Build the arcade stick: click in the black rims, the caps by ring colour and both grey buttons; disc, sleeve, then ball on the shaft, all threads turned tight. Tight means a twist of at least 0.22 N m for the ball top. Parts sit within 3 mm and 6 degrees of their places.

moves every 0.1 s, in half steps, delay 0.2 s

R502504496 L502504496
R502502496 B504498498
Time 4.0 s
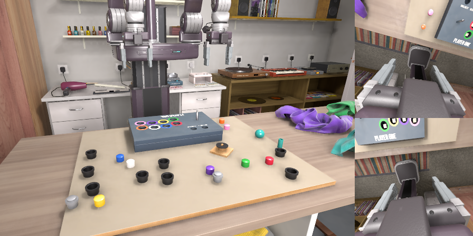C520 R463530481500600501407500463094e450414508 L546528494500600500407500463094e536418529

B515492494
B529486488
B541480483
B547477481
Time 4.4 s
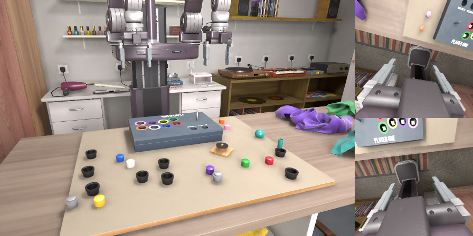C520 R462529475499600500406499465094e448414501 L545527487500600499406500465094e535418521

B547476481
B543479484
L489496522 B535485486
B518492492
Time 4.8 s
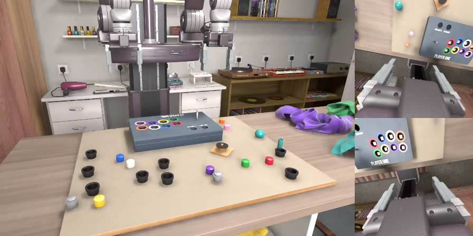C520 R455531448499600502405500470094e441413482 L539529455500600501405500470094e529417497

hold
hold
hold
hold
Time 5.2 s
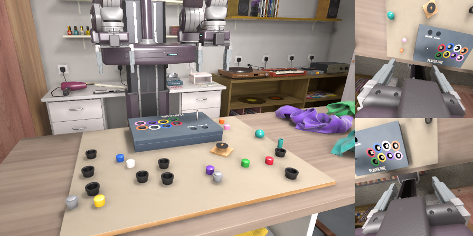C520 R452529448500600500404500471094e439412481 L536527454500600499404500472094e528415495

hold
hold
hold
hold
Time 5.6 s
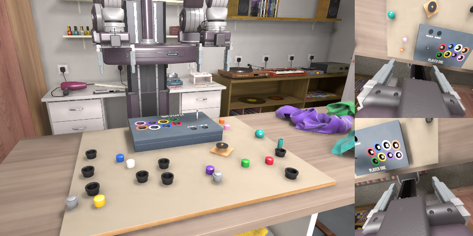C520 R452530446500600501404500471094e439413480 L536528452500600501404500472094e528416494

hold
hold
R496504486500502500460 L514504486498498500460
R493504472500504500460 L527504471496498498460
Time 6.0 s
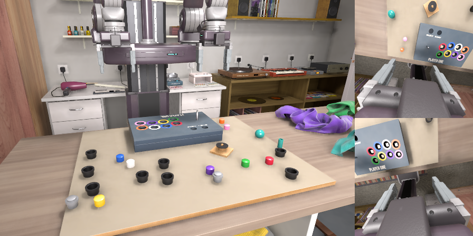C520 R452530447500600501404500471094e439413481 L536528453500600500404500472094e528416494

R491504458500504500466 L541506455494496496460
R487506444500506500500 L554508441492496496488
R484508434498508500500 L562508430490496496500
R484508430498506500500 L566508424490494496500
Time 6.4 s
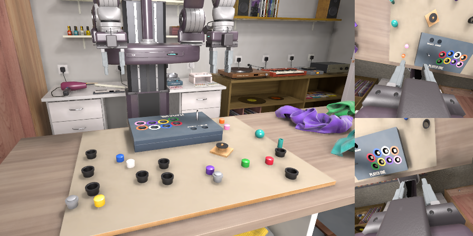C520 R450530438500600501403500475042e439415474 L545529443502600496405500469043e532419489

R484508430498506500500 L568508426490494494500
R484508428498506500500 L568508424488494494500
R482506428498506502500 L568508424488494496500
R482506428498508502500 L568508424490494496500
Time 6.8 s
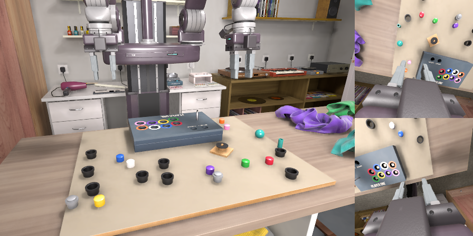C520 R447532422500600501402501480042e438419464 L559530425504599489406500465043e539427480

R484508430500508500500 L568510426490494494500
R484508430500506500500 L566508426488496494500
R486506438498506500500 L558506432488496494500
R489506450498506500500 L551508445490494494500
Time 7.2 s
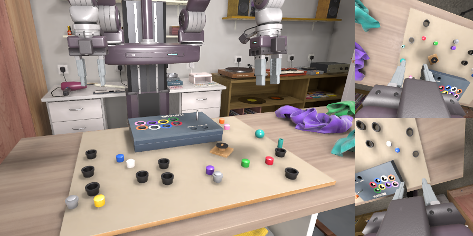C520 R443533405500600502401500485042e436426454 L574532408507598483408500461043e547438472

R491508464498506500500 L535510463492494496500
R493512480498504500500 L521510477492496498500
R496508492 L510508490
R498504498 L504504498498500498500
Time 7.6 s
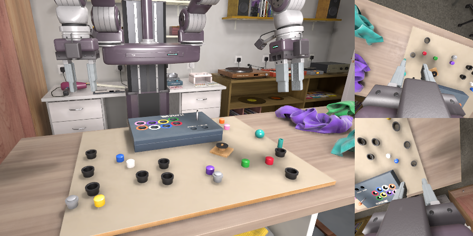C520 R441535397500600502401500489042e436430448 L582534398510597478409500458043e551446468

hold
hold
hold
hold
R500502504 L498502506
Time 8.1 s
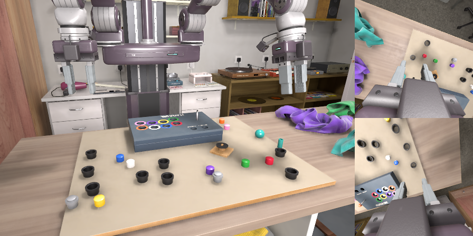C520 R441535396500600501401500489042e435431448 L583534397511597477409500458043e551447467

R500502506 L496502508
hold
hold
hold
R498504502 L498504502
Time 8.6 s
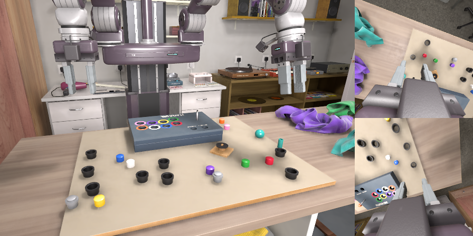C520 R441536396500600501401500489042e436431448 L583534398511597477409500458043e551446468

R498514502e502516494 L498512502e502522494
R500526502e502530494 L500524504e502534494
R500536504e502540494 L500538504e502544494
R500546504e502544492 L498546504e502550492
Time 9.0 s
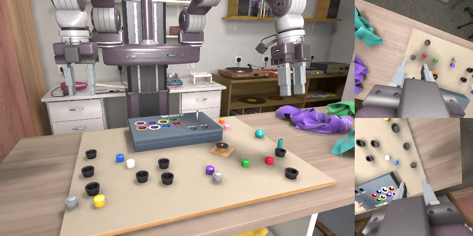C520 R441539396500600501401500489042e436434448 L583537398511597477409500458043e551449468

R500546502e502546490 L498546504e502552492
R498542502e502544494 L498540502e502550494
R498540504e502544496 L500538502e502548494
R498540504e502542494 L500540504e502548494
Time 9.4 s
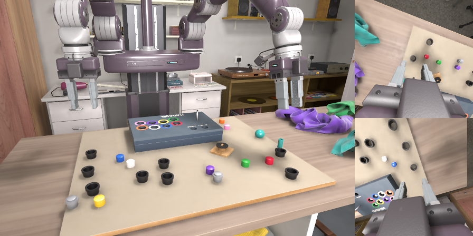C520 R441548396500600501401500489042e436443447 L583547398511597477409500458043e551458467

R500536502e502540494 L498538504e502546496
R500536502e502540496 L498534502e500544496
R500538504e502542496 L498538504e502546494
R498538504e502540496 L498538504e502546494
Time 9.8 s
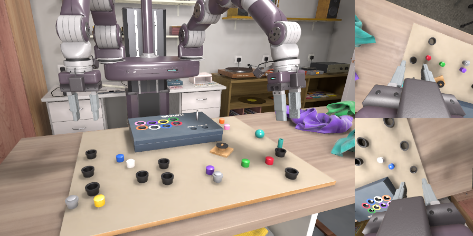C520 R441557396500600501401500489042e436451447 L583555398511597477409500458043e551467467

R498534502e502538496 L500534502e502544496
R500534502e502538494 L500534502e502544496
R500536502e502540494 L498536504e502544496
R500536502e502540496 L498534504e500544496
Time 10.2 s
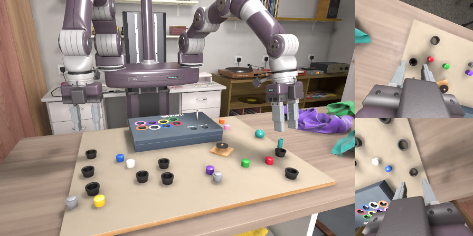C520 R441564396500600501401500489042e436459447 L583563398511597477409500458043e551475467

R498538502e502542496 L498538502e502546496
R498540504e502542496 L500538502e502546494
R500534502e502538496 L500532504e502542496
R500522502e502530500 L498522504e500536500
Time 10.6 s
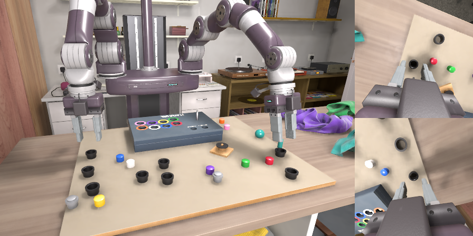C520 R441573396500600501401500489042e436467447 L583571398511597477409500458043e551483467

Re502518500 L498510504
hold
hold
R500504502
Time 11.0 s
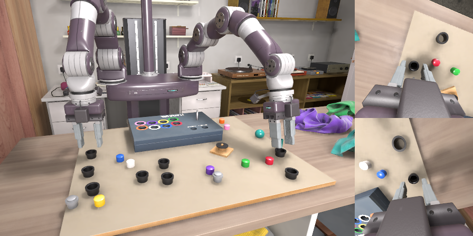C520 R441575396500600501401500489042e436470448 L583574398511597477409500458043e551486468

hold
hold
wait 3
R500516496
R500530490
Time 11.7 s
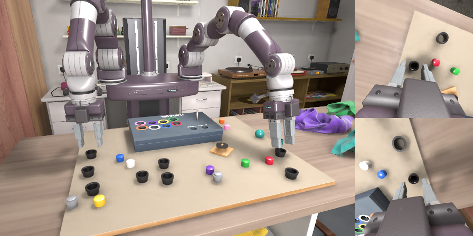C520 R441575396500600501401500489042e436471448 L583574398511597477409500458043e551486468

R500530494
R500520500
R498510504
hold
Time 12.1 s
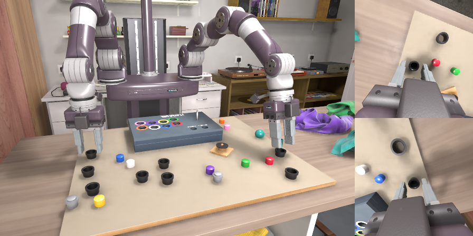C520 R441581395500600501401500489042e436474445 L583574398511597477409500458043e551486468

hold
R500502502500500500460
R500502502500500500460
R500502502498500500469
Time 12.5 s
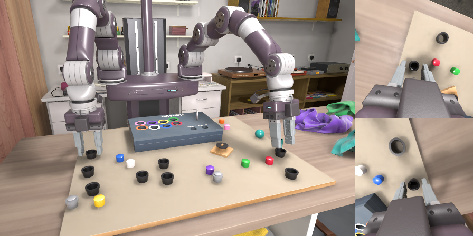C520 R441581395500600501401500489041e436475444 L583574398511597477409500458043e551486468

hold
hold
hold
R500498504
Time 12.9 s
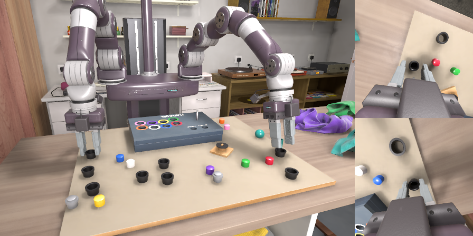C520 R441581395500600500401500489030e436474445 L583574398511597477409500458043e551486468

R504486510500496500500
R510472518500492500500
R525468535500488500500
R537470555502482500500
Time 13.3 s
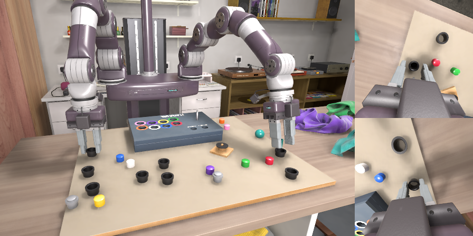C520 R443578396500600500401500486030e436472447 L583574398511597477409500458043e551486468

R548470565502480500500
R552468571502482500500
R552470575502482500500
R552472575500480498500
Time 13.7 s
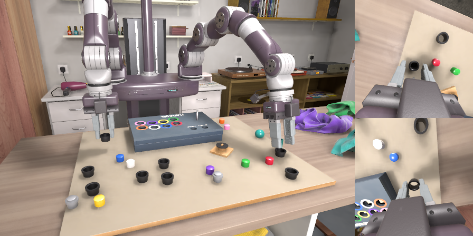C520 R452570409499600500404499473030e441463457 L583574398511597477409500458043e551486468

R554482575502480498500
R554494575502480500500
R548500569502482500500
R542504559502482498500
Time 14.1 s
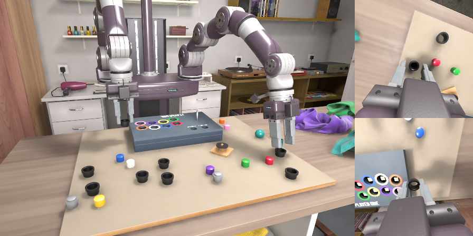C520 R464566425499600500409499459030e446457469 L583574398511597477409500458043e551486468

R529510543502484498500
R517512528500490500500
R508510514500494500500
R502506506
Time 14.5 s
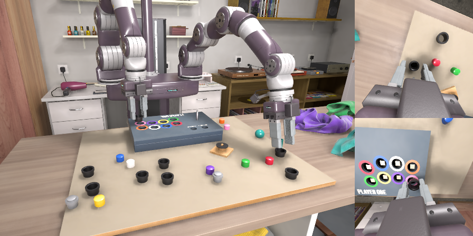C520 R471567434499600500414499449030e449456473 L583574398511597477409500458043e551486468

hold
hold
hold
hold
hold
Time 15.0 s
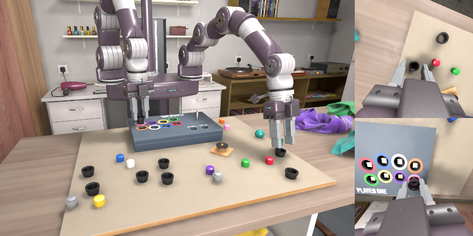C520 R472568435499600500415500448030e449456473 L583574398511597477409500458043e551486468

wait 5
R498506500 L498514496
R498508498 L498524490
R500508498 L500524494
R500508500 L500516500
R500516504
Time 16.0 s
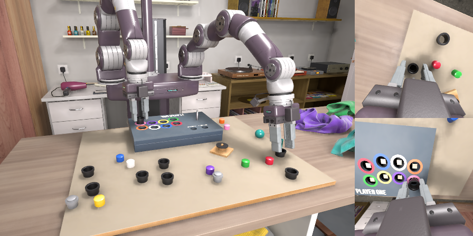C520 R472569434499600500415500448030e449457472 L583578396511597477409500458043e551490466

R498522504 L498502504
R498522504
R498522502 L498504500500500500460
L498504500500500500460
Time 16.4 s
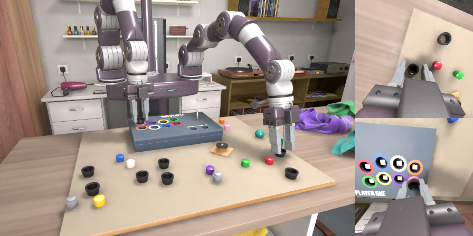C520 R472570434500600499415499448030e450457471 L583578397511597477409500458043e551491466

L498502500500500500470
hold
hold
R500518500
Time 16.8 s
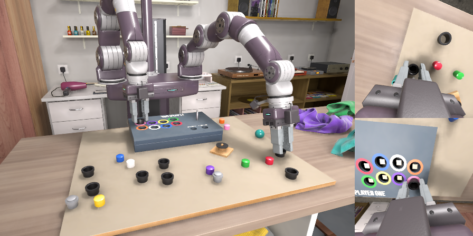C520 R471570435499600500415499448030e450458471 L582578397511597477409500458030e551491465

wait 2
R500504500
R500492500
R500490500 L500502502
R498494504
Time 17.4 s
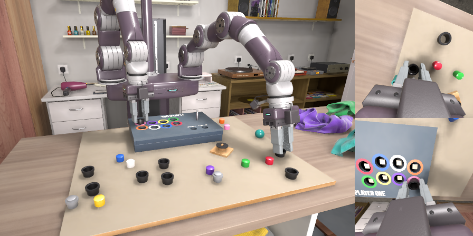C520 R472569434499600500415500448030e449457472 L583578396511597477409500458030e551491466

hold
R500500502
hold
hold
hold
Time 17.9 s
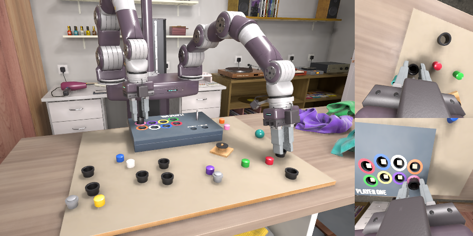C520 R472568434499600500415500448030e449457472 L583578396511597477409500458030e551490466

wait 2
R498504502506500500500
R498506504508500502500
R498508504506500502500
R500508502
R500514502
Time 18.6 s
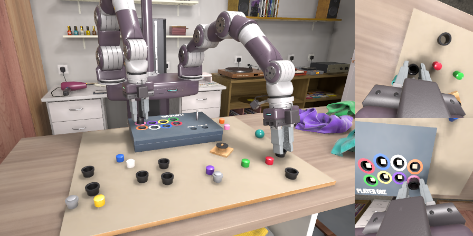C520 R472569434499600504415501448030e450458471 L583578396511597477409500458030e551490466

R498520502
R498518502
hold
hold
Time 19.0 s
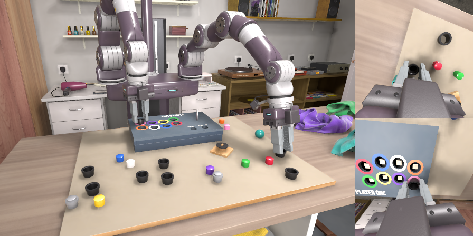C520 R472570434499600504415501448030e450458470 L583578397511597477409500458030e551490466

R498506502
R498494502
R498492502
R498494502
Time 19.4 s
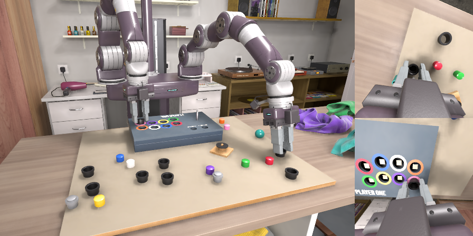C520 R472570434499600505415501448030e450458470 L583578397511597477409500458030e551491466

hold
hold
hold
hold
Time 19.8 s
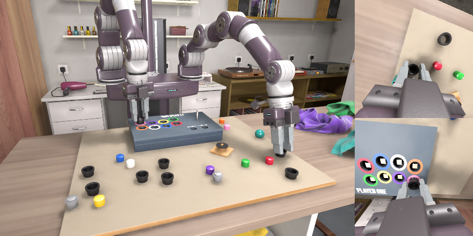C520 R471568434499600505415501448030e450458471 L583578396511597477409500458030e551490466

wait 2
R500504502
R500506502
R500508500
R500508500
R500508504
hold
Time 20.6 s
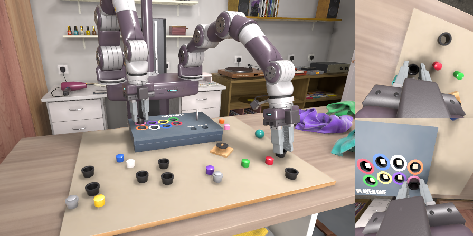C520 R472569434499600505415501448030e450458470 L583578396511597477409500458030e551490466

R498506506
R496506504
R496510502
R498516502
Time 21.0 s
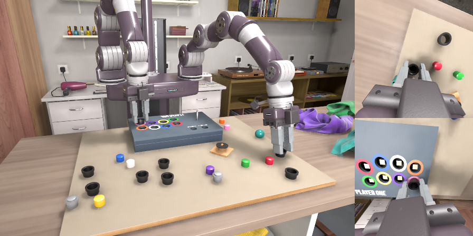C520 R472570434499600504415501448030e450458470 L583578396511597477409500458030e551490466

hold
hold
hold
R498506502
